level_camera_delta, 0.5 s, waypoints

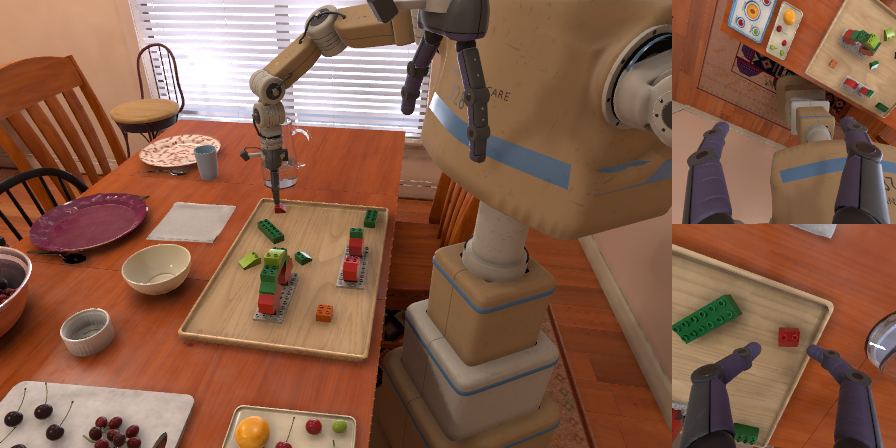R -177 626 1121, 0 100 0, -10 0 99, 53, tips 0 -35 146, 0 35 146. L 114 181 482, 0 100 0, -34 0 94, 126, tips 0 75 146, 0 -74 147. Base. Camera 695, -1 55 84, 100 1 0

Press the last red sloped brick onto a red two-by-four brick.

R501516502500500500501t500499500i500500500 L500500500 B500500500
